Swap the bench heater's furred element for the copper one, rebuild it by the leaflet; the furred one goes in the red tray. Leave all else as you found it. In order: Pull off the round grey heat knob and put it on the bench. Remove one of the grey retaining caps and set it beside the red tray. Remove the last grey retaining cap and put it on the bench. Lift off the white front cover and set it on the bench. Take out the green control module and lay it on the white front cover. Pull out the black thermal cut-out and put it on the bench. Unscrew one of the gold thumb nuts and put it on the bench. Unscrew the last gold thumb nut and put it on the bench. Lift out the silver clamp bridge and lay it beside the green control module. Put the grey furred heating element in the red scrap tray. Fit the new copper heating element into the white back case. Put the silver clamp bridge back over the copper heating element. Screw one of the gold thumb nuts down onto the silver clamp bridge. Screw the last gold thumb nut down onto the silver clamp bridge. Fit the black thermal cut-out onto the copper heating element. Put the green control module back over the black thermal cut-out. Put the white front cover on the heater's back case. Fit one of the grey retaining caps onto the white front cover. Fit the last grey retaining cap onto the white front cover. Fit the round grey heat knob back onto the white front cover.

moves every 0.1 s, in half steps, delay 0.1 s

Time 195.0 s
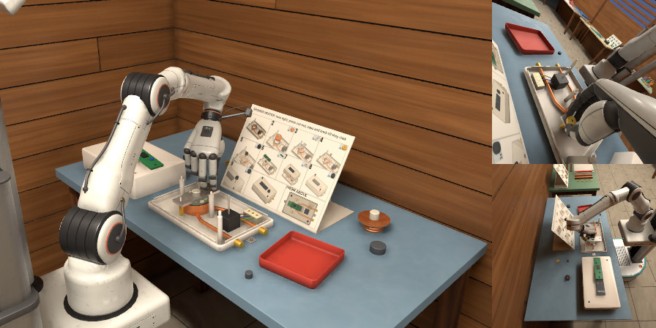C524 R475676614499600501500501400015t522548676i533584677m508584678r486557589l470556580e435584551

R500498497500392497500m500492497r500501496l501501497
R501498496500392497500r500501496l500501497
R501500496500394497500
R501500496501396498500r499501496l500501497
R501500496501398498500
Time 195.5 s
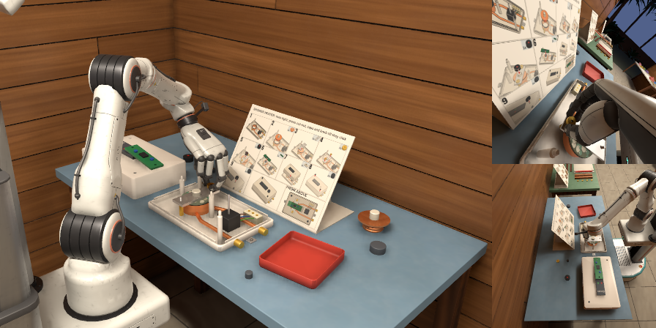C524 R475676614499600500586501449015t522547677i533583677m508583677r486558584l470558576e424570531

R501500496501400498500i499495499r499501497l500501497
R501500496504404498500
R501500496504412498500t500510497i499497499m500496498l500500499
R501500496503428500500t500501500i500500499m500499500r500500501l500500501
R501502496503440502500t500499500i500501499m500501500
